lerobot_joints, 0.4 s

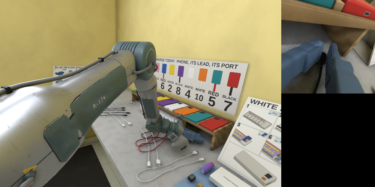R joints -54 65 84 -98 64 -40, 617 438 26, 92 -25 -31, -22 -97 13, 10. Torso joints 143. Base. Camera 199 -83 426, 19 94 -28, 98 -19 4
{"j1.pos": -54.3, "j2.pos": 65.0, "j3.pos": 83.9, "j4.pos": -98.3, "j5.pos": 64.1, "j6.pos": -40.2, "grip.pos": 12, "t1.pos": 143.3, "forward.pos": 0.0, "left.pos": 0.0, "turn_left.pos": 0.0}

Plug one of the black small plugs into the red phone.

{"j1.pos": -54.4, "j2.pos": 64.2, "j3.pos": 84.3, "j4.pos": -98.0, "j5.pos": 64.1, "j6.pos": -40.7, "grip.pos": 11, "t1.pos": 143.4, "forward.pos": 0.2, "left.pos": 0.0, "turn_left.pos": 0.0}
